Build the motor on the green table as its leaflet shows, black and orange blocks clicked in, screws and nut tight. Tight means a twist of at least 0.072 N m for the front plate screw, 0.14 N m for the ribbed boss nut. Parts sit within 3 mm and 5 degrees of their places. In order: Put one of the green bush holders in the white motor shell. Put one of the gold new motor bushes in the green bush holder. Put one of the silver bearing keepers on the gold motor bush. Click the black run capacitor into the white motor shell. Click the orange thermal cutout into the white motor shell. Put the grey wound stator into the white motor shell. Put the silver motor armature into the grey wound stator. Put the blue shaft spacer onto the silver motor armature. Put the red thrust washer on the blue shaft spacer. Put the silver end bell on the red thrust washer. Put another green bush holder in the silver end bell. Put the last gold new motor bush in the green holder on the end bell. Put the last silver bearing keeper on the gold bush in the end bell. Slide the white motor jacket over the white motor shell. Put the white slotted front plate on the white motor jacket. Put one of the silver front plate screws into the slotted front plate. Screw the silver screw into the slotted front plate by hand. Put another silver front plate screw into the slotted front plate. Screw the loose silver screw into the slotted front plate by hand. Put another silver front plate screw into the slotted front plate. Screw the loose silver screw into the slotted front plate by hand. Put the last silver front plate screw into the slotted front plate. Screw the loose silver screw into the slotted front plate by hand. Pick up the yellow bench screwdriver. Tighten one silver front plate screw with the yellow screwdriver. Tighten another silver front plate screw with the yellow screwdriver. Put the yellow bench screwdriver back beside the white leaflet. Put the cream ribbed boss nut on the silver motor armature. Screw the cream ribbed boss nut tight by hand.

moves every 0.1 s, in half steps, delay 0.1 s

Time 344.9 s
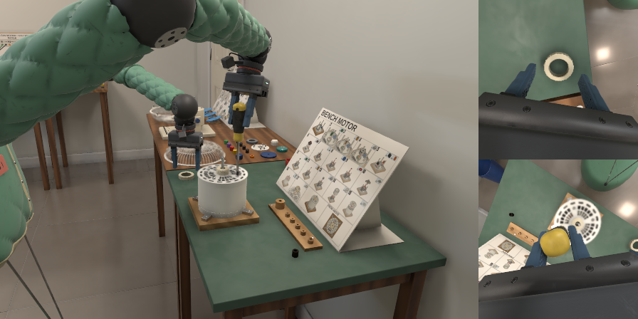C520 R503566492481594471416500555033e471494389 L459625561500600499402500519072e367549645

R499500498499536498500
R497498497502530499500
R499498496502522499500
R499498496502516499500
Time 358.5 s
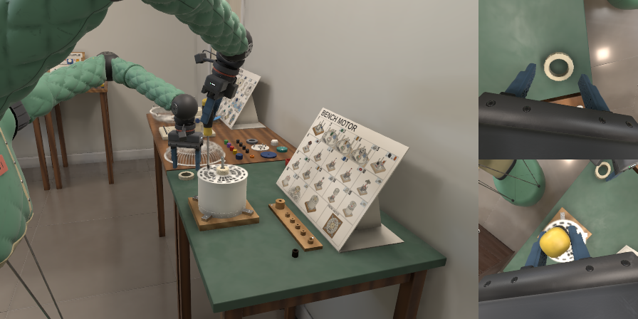C520 R482566504467594511532500595034e459480382 L459625561500600499402500519072e367549645

R499498498499512498500
R499498498499526498500e491490511
R499498498500532500500
R497498497500532500500
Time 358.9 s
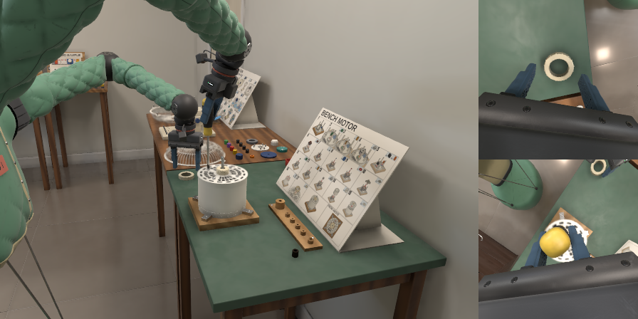C520 R482566504469594516545500589034e456477381 L459625561500600499402500519072e367549645

R499498498498534501500
R500498497497534500500
R500500497499528498500
R497498497500522500500
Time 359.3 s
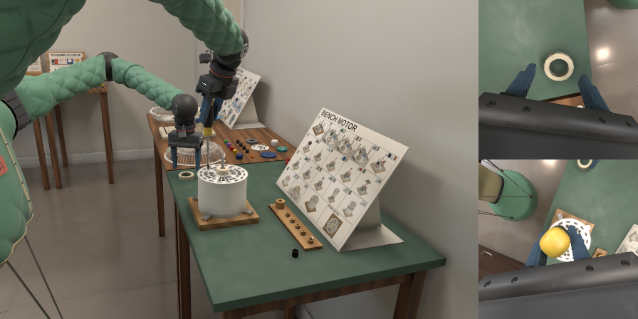C520 R482566504473594522564500577033e452473380 L459625561500600499402500519072e367549645

R497498497500518500506
R500498497500514500500
hold
R499498498500506500500
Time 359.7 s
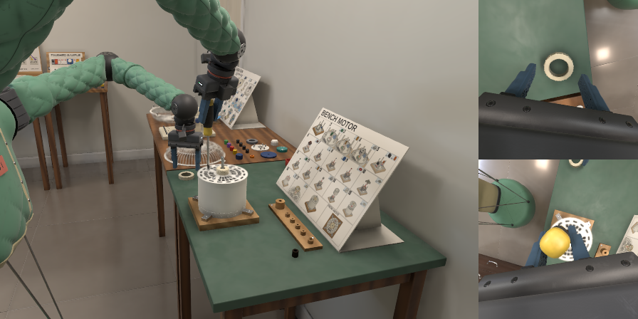C520 R482566504475594524570500571033e451472379 L459625561500600499402500519072e367549645

R497498497499504498500
hold
hold
hold
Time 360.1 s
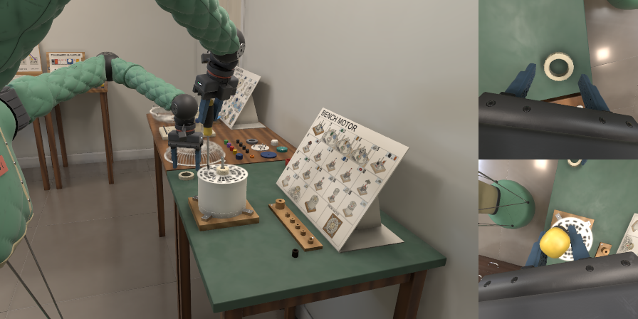C520 R482566504476594524572500570033e450471380 L459625561500600499402500519072e367549645

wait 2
R499498498500512500500e511508506
R499498498500522500500e514512498
R499498498500526500500
R500498497500524500500
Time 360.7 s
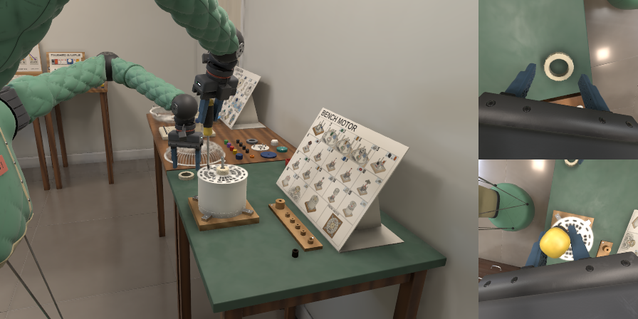C520 R482566504478594527578500563033e450471378 L459625561500600499402500519072e367549645

R497498497500518500500
R497498497500514500500
hold
hold
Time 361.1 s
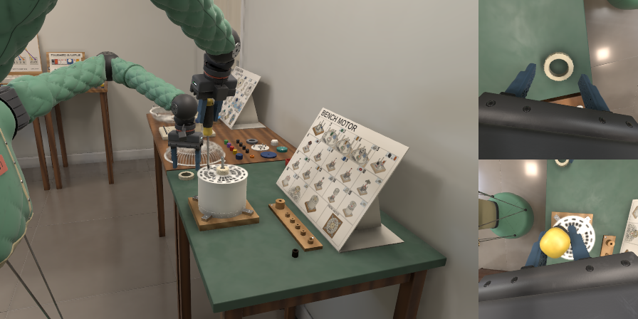C520 R482566505481594529584500554033e448469378 L459625561500600499402500519072e367549645

R500498497498518501500e511512504
R500498497498532501500e507508499
R500498497500538500500
R499498496500534500500
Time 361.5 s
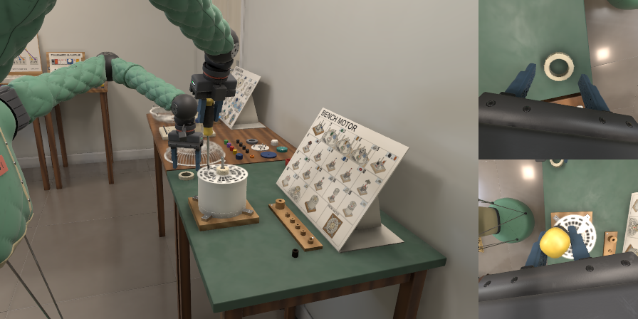C520 R483566505485594531591500543033e447469376 L459625561500600499402500519072e367549645

R497498497499526498500
R499498498498520501500
R499498498498512501500
R499498496500508500500
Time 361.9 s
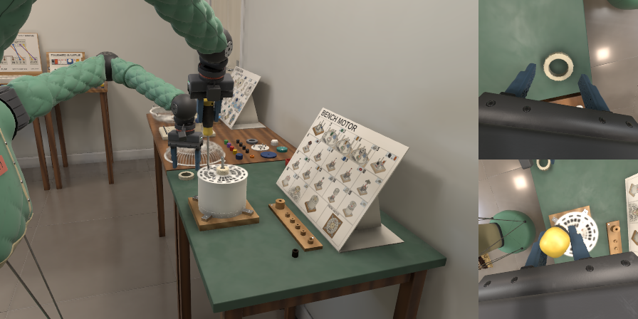C520 R483566505490594533596500527034e443465378 L459625561500600499402501519072e367549645

R497498497500506500506
hold
hold
hold
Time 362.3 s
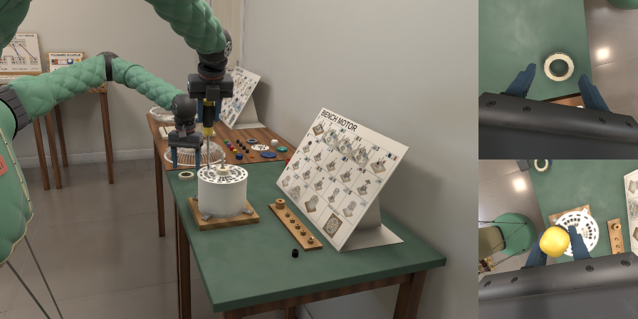C520 R483566505491594533597500525034e442464378 L459625561500600500402500519072e367549645

hold
hold
R499498496500496500500
R499494496500492500500
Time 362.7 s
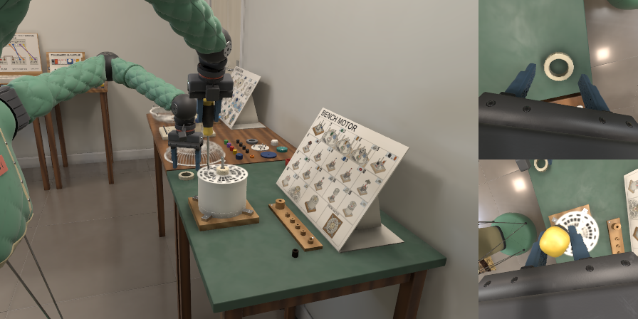C520 R483566505491594533597500526034e442464378 L459625561500600499402500519072e367549645

R499488496500492500500
R499482496500494500500
R498480494500484500500
R499484490500470500500
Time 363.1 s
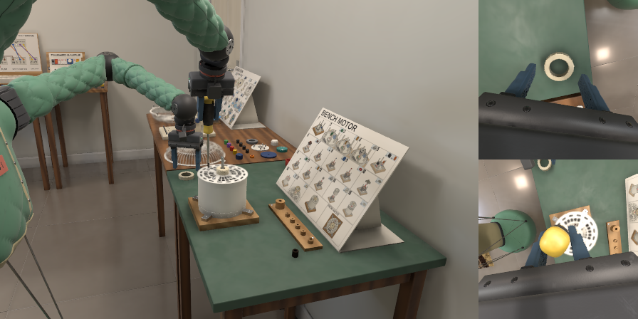C520 R482564504488594532594500533034e444466376 L459625561500600499402500519072e367549645

R502488487500462500500
R502492487500462500500
R501492489500462500500
R499490487500462500500
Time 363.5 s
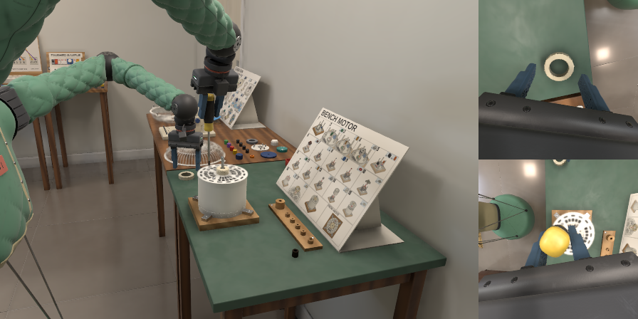C520 R483562502480594528582501557034e451473373 L459625561500600500402500519072e367549645

R499490487500460500500
R499492487500460500500
R501496486501462502500
R501496486501462502500
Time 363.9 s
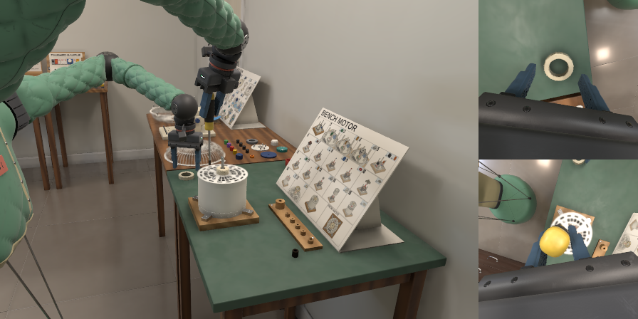C520 R484561500473594521562501578034e456479372 L459625561500600499402500519072e367549645

R502496485500462500500
R501496486500462500500
R501498486500462500500
R501498486500462500500
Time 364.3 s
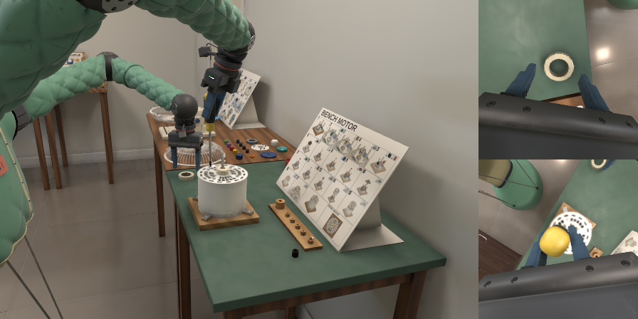C520 R484561497468594513539501592034e461485372 L459625561500600499402500519072e367549645

R500498484500462500500
R501496486500462500500
R501496486500462500500
R501498486500462500500
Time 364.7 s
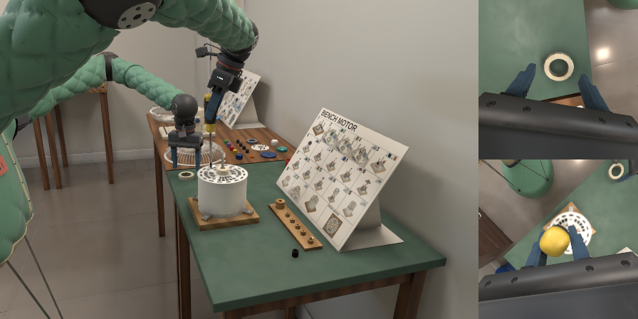C520 R485561495466594503512501599034e464489374 L459625561500600499402500519072e367549645

R502498485502462499500e517518520
R502498485500462500500
R501498486500462500500
R501500486500462500500
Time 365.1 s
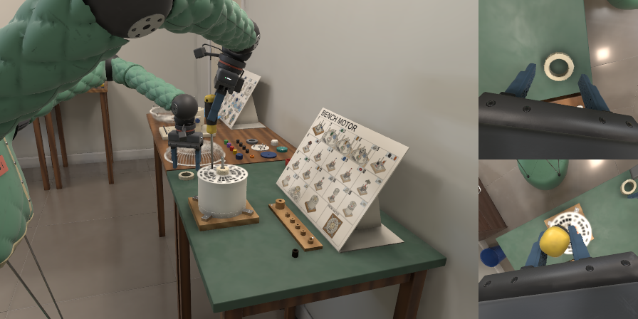C520 R486561492466594494485501599034e467491375 L459625561500600499402500519072e367549645

R502500485500462500500
R504502483500462500500
R503504482500462500500
R503504482500464500500
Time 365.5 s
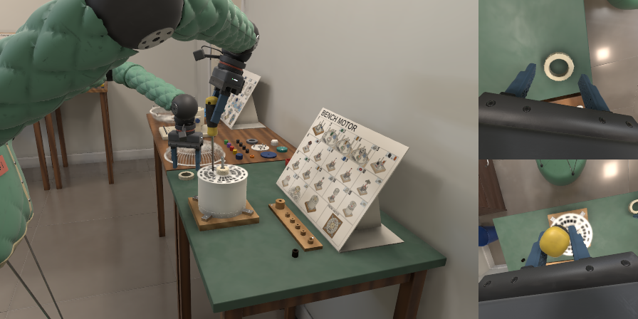C520 R487562489469594485458501591034e469495376 L459625561500600499402500519072e367549645

R502504485500472500500
R501502489500482500500e509510513
hold
hold
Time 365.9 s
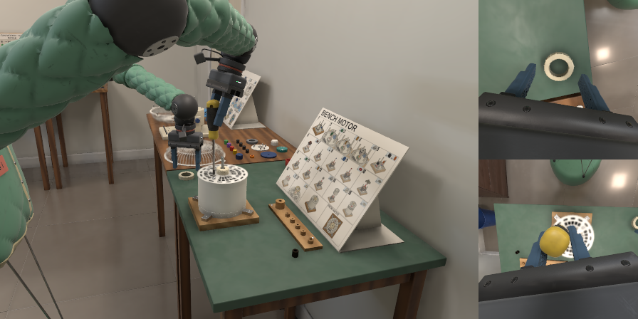C520 R487563487471594481446501584034e470496376 L459625561500600499402500519072e367549645

hold
hold
R500502497
R500506497
R497508497
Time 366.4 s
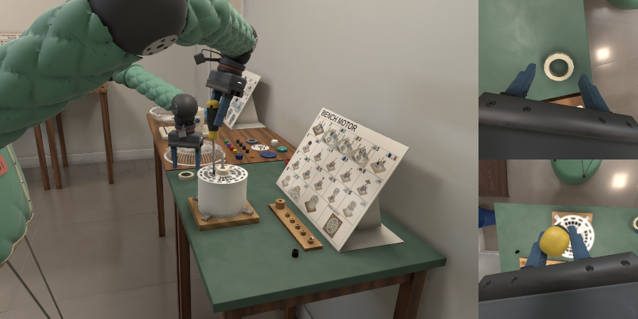C520 R487564488471594481446501584034e470496376 L459625561500600499402500519072e367549645

R497508497
R497506497
R497504497
R497502497502514499500
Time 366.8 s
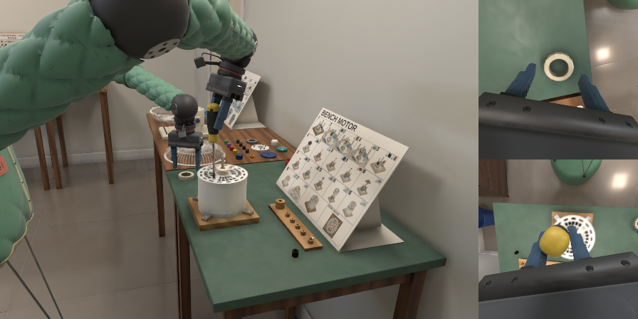C520 R487566487472594481446501584034e470497376 L459625561500600499402500519072e367549645

R499502498500530500500
R499502498500540500500
R499502498500540500500e498498494
R497502497502540499500
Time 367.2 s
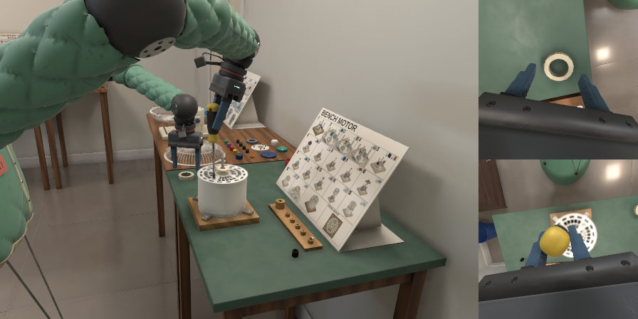C520 R487566488467594488467500595034e469496373 L459625561500600499402500519072e367549645

R497502497500540500500
R499502498499540498500
R499502498499540498500
R499502498500542500500e493492495
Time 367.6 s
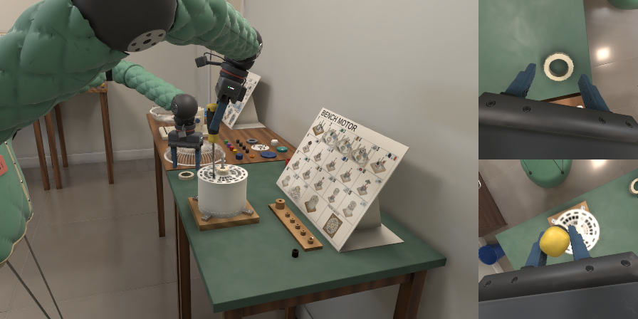C520 R487566488466594498495500600034e467494370 L459625561500600499402500519072e367549645

R499502498500542500500
R497502497500540500500
R497502497499540498500
R499500498498540501500
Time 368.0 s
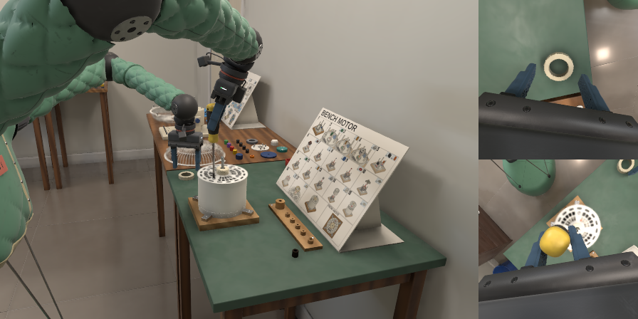C520 R487566488467594508524500597034e464491366 L459625561500600499402500519072e367549645

R499500498498540501500
R499500498500540500500
R497500497500540500500
R497500497500542500500e484482500
